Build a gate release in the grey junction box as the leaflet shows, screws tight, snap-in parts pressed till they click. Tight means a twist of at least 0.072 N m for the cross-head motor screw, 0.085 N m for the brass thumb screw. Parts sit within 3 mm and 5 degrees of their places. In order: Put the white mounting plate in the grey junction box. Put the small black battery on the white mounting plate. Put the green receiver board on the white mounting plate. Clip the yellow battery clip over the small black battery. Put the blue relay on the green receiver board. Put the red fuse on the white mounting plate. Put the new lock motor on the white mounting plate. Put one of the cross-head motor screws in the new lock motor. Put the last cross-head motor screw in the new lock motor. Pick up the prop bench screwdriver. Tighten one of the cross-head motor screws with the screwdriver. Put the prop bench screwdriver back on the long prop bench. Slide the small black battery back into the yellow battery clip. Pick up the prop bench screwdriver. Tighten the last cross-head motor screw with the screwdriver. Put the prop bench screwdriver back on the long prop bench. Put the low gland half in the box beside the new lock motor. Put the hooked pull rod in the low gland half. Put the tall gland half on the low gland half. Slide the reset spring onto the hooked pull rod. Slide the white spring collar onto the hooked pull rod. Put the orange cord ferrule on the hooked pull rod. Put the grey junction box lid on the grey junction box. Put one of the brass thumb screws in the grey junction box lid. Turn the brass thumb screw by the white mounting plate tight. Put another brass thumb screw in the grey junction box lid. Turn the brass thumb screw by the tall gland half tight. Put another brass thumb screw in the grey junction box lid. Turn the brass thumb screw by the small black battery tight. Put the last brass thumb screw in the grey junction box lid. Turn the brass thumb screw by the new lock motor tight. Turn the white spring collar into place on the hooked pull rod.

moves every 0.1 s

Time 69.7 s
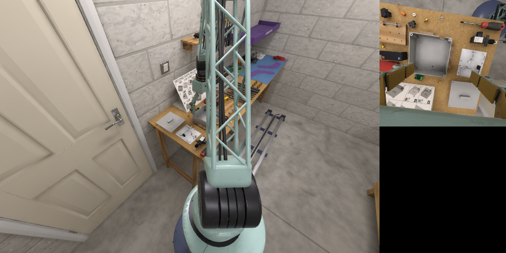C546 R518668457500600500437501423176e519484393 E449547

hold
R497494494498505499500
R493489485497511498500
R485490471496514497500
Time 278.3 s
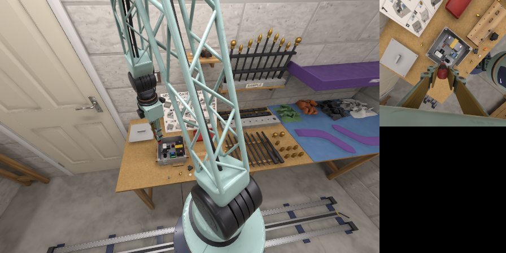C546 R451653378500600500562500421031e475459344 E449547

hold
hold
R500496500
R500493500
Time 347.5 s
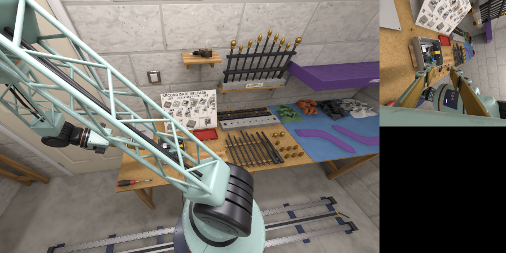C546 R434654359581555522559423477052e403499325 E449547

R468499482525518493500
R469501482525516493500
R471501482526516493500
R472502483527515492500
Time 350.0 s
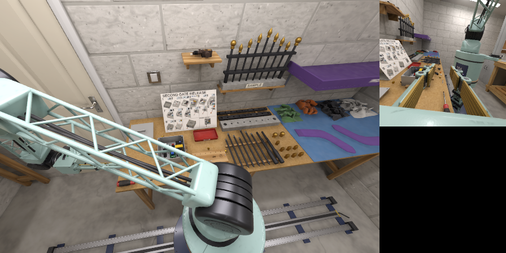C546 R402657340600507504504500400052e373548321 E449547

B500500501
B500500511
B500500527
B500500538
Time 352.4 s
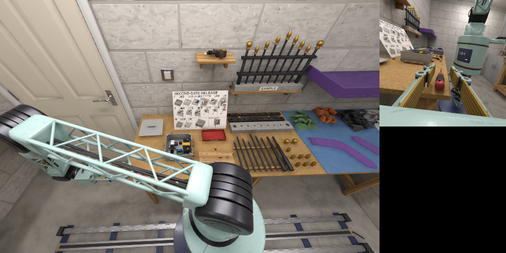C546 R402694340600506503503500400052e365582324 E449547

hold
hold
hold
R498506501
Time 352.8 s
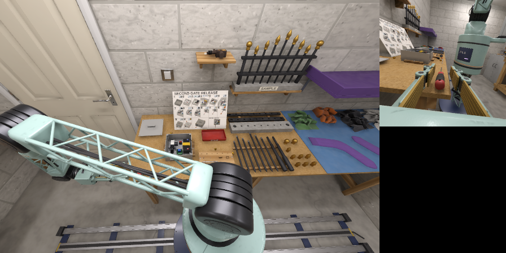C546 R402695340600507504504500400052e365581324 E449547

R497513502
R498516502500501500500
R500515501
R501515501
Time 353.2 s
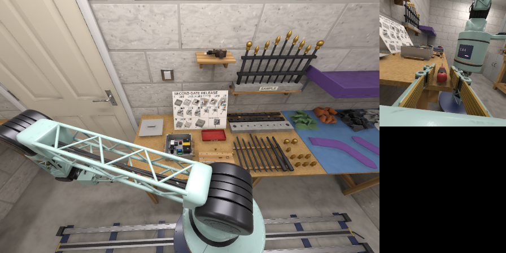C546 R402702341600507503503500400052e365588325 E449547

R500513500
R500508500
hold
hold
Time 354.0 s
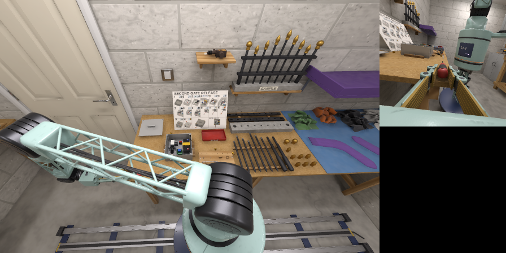C546 R402704341600507503503500400033e365591325 E449547

R500500500500500500490
R500500500500500500490
R500500500500500500490
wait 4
R500490500
R500480500500499500500
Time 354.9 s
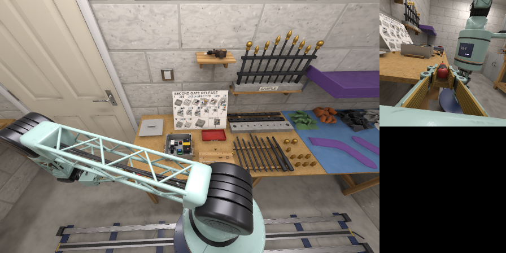C546 R402704341600507503503500400032e365590325 E449547

R500471500497497502500
R501464500495494503500
R502457502492491504500
R503453503489489505500
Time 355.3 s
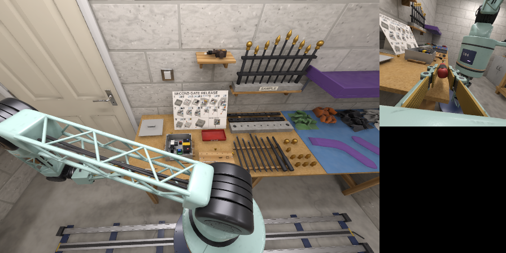C546 R403688342599512511512493401032e366570320 E449547

R504453503488487505500
R505455503487486505500
R505457504487486505500
R506460505487487505500
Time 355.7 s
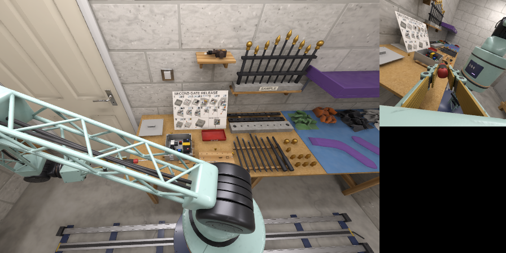C546 R405669343593524527533476409032e373540311 E449547

R508463506487487506500
R509466506487486506500
R510467506487485506500
R510470506487485506500
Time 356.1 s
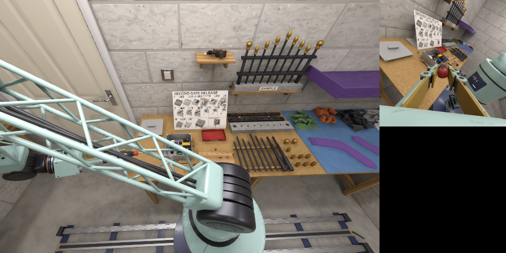C546 R409654346583540540554464424032e387512304 E449547

R511472507486486506500
R511475508486486506500
R512477509486485507500
R513480508485485507500
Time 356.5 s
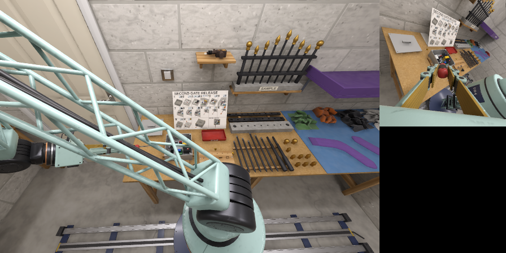C546 R414643349568557547573456447032e406488301 E449547

R514482508484484507500
R514484509484484508500
R515487508484484508500
R515490508484483508500
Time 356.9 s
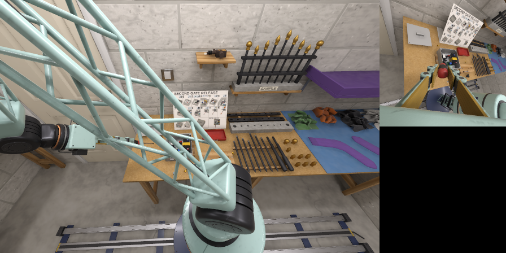C546 R420636353548575546588457479032e431467302 E449547

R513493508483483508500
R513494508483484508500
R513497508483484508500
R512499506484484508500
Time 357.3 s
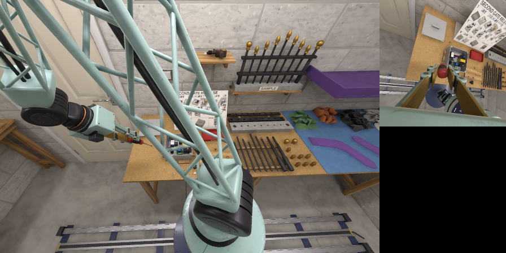C546 R426634356527590534593467513032e456455306 E449547

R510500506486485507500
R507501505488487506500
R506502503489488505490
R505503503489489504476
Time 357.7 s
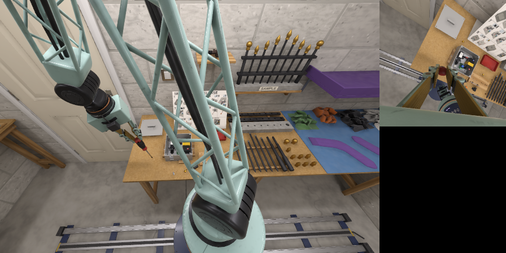C546 R430635358512597520591481538024e470450311 E449547

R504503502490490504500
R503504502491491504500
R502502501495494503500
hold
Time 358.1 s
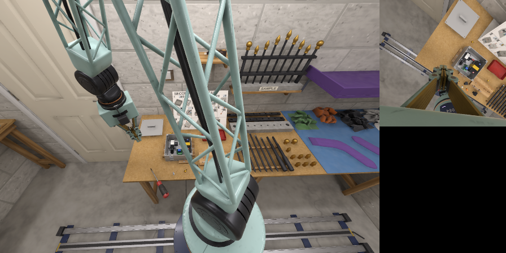C546 R431636359505599510586491550000e474450316 E449547

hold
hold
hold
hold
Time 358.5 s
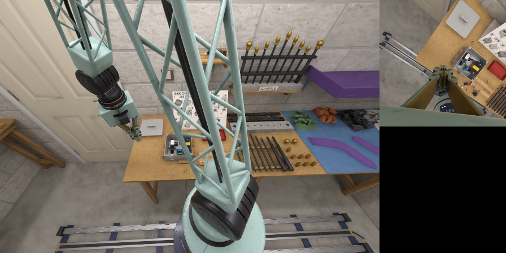C546 R431636359505599509586491551000e474450316 E449547

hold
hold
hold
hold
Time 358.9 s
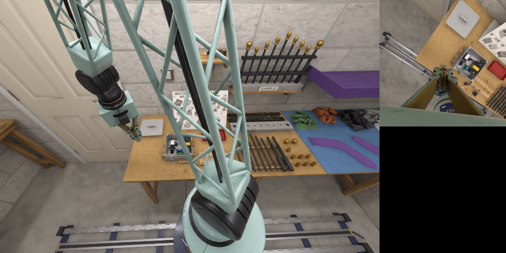C546 R431636359505599509586491551000e474450316 E449547

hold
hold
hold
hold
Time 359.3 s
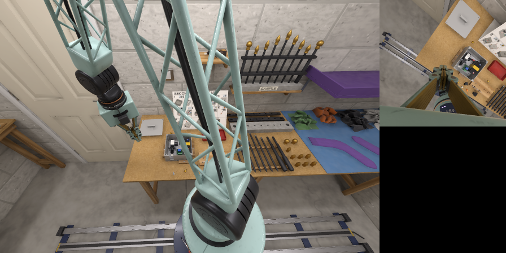C546 R431636359505599509586491551000e474450316 E449547

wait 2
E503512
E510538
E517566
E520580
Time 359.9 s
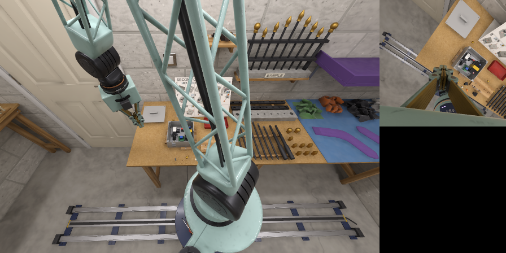C554 R436634363505599509587491548000e477447318 E451554

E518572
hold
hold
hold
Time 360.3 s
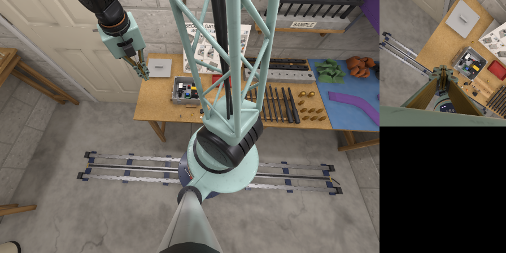C567 R444630370506599509590491543000e482444323 E455568

hold
hold
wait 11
R500501500
R500507500e501507500
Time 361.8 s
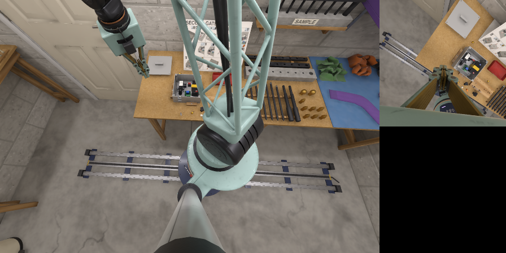C568 R444630370506599509590491542000e482444323 E455569

R500515500e501516500
R500523500e499521501
R500526500e497523503
R500525500e498522502
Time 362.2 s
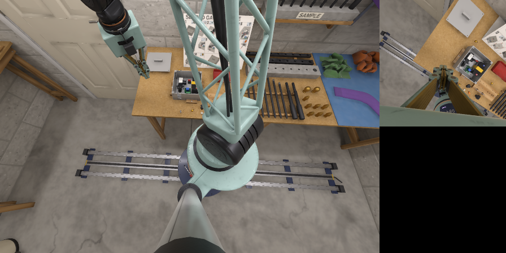C568 R444632370506599509590491542000e481443324 E455569

R500521500e500521500
R500518500e503519498
R500512500e506516495
hold
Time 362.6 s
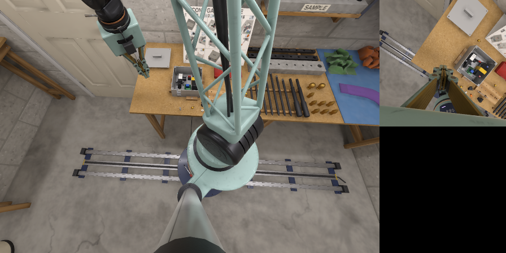C568 R444630370506599509590491543000e482443323 E455569

R500500500
hold
hold
hold
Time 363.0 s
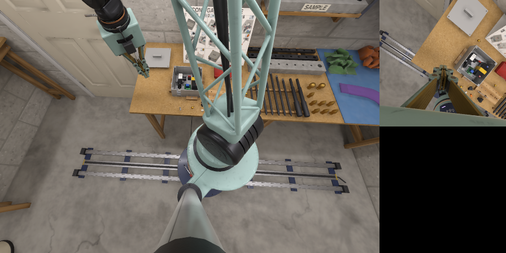C568 R444630370506599509590491542000e482444323 E455569

R493503494500500500540
R484506487499500501540
R474509480498500501540
R468511474498499501540
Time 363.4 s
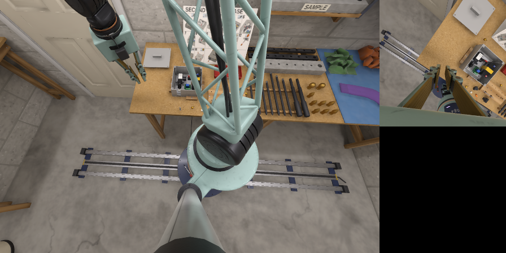C568 R436633364505600508590492542025e477445322 E455569

R464512469498499501540
R464512467497500501528
R466513466
R468514464496499501500
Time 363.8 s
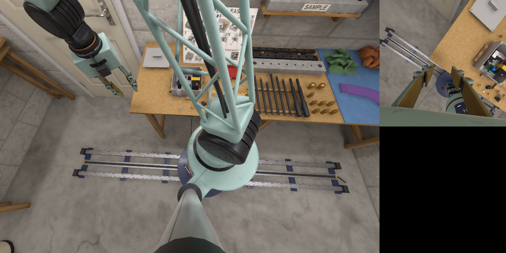C568 R421639350506600507590492543060e464449319 E455569

R469513462496499502500
R471513461496500502500
R473513459496500502500
R475513459
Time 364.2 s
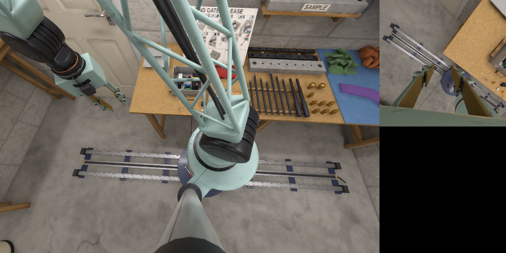C568 R408644333506600504590493544060e452453312 E455569

R476513458496500501500
R478513456
R480514456496500501500
R482515455496500500500
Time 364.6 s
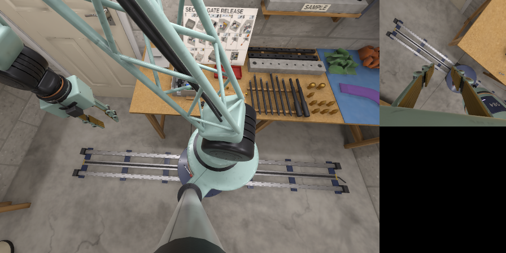C568 R399650314507600502590493543060e442457303 E455569

R485522460496503499500
R489531465495507497500
R495539474495512496500
R500545482495515495500
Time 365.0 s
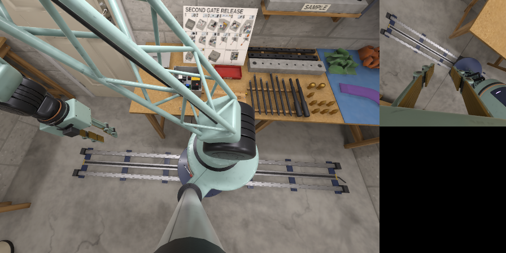C568 R395662301512599498593489534060e426468297 E455569

R503548486495516494500
R504548487496516493500
R506547487497516493500
R508547487498516494500
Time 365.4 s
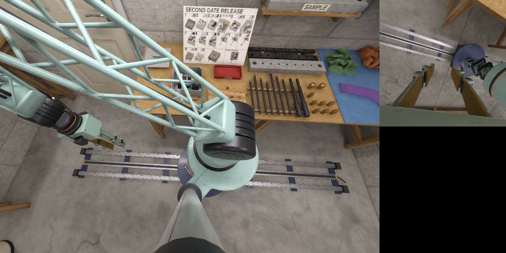C568 R398686295524597489597477509060e406486300 E455569

R509547487499515494500
R510546486499515493500
R512546487500515493500
R514545487500515493500
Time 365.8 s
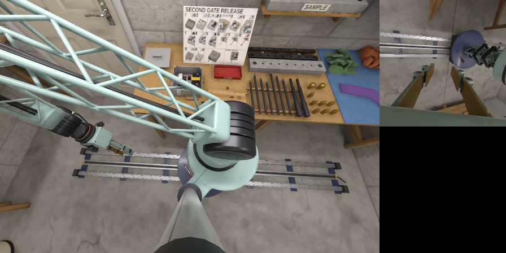C568 R402706289532593484593465487060e390507301 E455569

R515544487501514493500
R517544488501514493500
R518544487502514494500
R519543488502514494500
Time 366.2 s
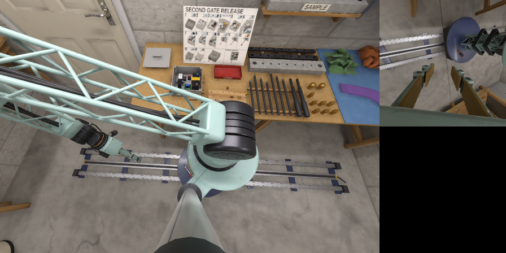C568 R410726283539589479583455467060e378529301 E455569

R520542488502514493500
R521542489502514493500
R523541488503514493500
R525540488504513493500
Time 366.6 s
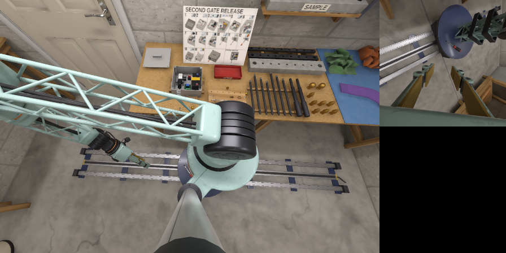C568 R420744277546585474568448448060e370552301 E455569

R525540489504513493500
R526539489504513493500
R528538490504512493500
R529537490504512493500
